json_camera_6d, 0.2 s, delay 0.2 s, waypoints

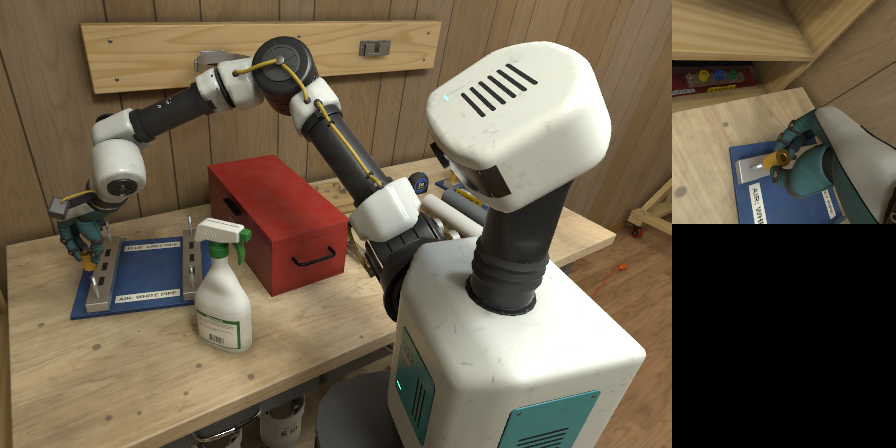R -460 57 835, -8 84 53, -91 -27 30, 12, tips 15 32 124, 23 61 125, 6 58 124, -10 43 56, -22 42 51. Base. Camera 666, 8 -84 -53
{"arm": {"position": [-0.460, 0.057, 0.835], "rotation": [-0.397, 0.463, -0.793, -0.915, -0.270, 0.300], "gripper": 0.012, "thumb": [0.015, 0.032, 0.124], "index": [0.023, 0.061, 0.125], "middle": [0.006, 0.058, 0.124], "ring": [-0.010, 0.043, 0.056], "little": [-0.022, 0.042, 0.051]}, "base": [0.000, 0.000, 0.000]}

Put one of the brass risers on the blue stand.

{"arm": {"position": [-0.464, 0.071, 0.846], "rotation": [-0.401, 0.461, -0.791, -0.913, -0.275, 0.302], "gripper": 0.000, "thumb": [0.017, 0.051, 0.117], "index": [0.022, 0.050, 0.121], "middle": [0.005, 0.050, 0.120], "ring": [-0.010, 0.043, 0.056], "little": [-0.021, 0.041, 0.052]}, "base": [0.001, 0.000, 0.000]}
